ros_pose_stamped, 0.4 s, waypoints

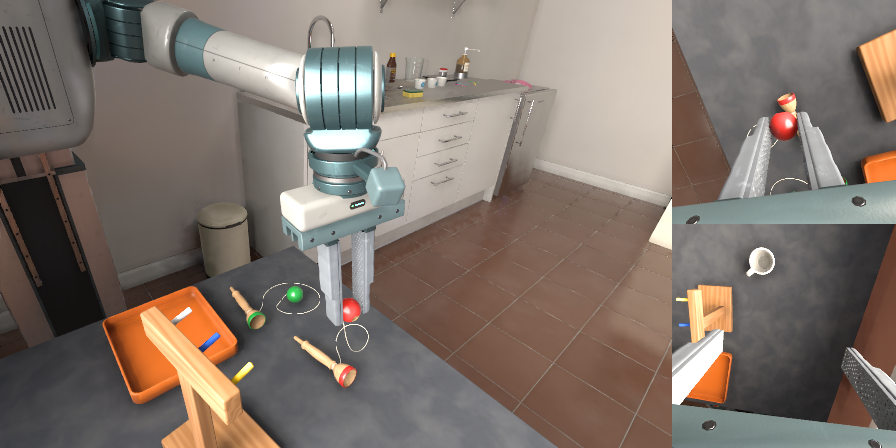R 732 -135 383, 0 0 -100, 0 -100 0, 128. L 700 228 143, 6 6 -100, -21 -97 -7, 28. Camera 932 -38 456, -61 62 -49, 69 72 4
right_pose: {position: {x: 0.7318, y: -0.1351, z: 0.3831}, orientation: {x: 1.000, y: 0.000, z: -0.001, w: 0.001}}
right_gripper: {position: 0.1280}
left_pose: {position: {x: 0.6996, y: 0.2276, z: 0.1427}, orientation: {x: -0.993, y: 0.108, z: -0.028, w: 0.032}}
left_gripper: {position: 0.0282}

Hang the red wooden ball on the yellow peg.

right_pose: {position: {x: 0.7318, y: -0.1353, z: 0.3831}, orientation: {x: 1.000, y: 0.000, z: -0.001, w: 0.000}}
left_pose: {position: {x: 0.7144, y: 0.1671, z: 0.1772}, orientation: {x: -0.869, y: 0.494, z: -0.026, w: -0.010}}
left_gripper: {position: 0.0000}
